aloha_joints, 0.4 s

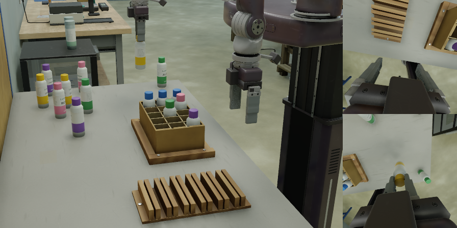R joints 46 45 1 113 -2 20 -35, 326 -471 252, 0 -2 -100, -16 -99 2, 27. L joints 11 18 53 109 -5 0 -15, 303 237 197, 1 0 -100, -15 -99 0, 94. Torso joints 947. Base. Camera 906 1162 625, -37 -85 -37, -92 40 0
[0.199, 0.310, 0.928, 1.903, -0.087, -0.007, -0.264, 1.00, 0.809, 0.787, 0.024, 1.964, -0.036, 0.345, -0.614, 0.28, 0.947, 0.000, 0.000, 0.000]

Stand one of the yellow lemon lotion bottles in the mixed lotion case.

[0.200, 0.310, 0.929, 1.904, -0.087, -0.009, -0.264, 1.00, 0.579, 0.605, 0.095, 2.193, -0.043, 0.238, -0.377, 0.00, 0.947, 0.000, 0.000, 0.000]
